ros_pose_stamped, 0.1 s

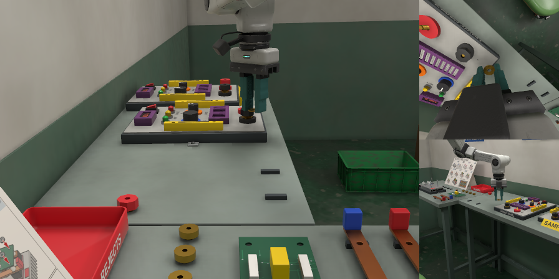R 610 -138 79, 0 1 -100, -71 71 1, 25. Base. Camera 734 823 310, -3 -95 -30, -100 3 -3
pose: {position: {x: 0.6100, y: -0.1381, z: 0.0792}, orientation: {x: -0.382, y: 0.924, z: 0.004, w: 0.001}}
gripper: {position: 0.0248}
base: {forward: 0.0000, left: 0.0000, turn_left: 0.000}

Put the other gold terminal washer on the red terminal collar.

pose: {position: {x: 0.6109, y: -0.2079, z: 0.0789}, orientation: {x: -0.481, y: 0.877, z: 0.000, w: -0.001}}
gripper: {position: 0.0199}
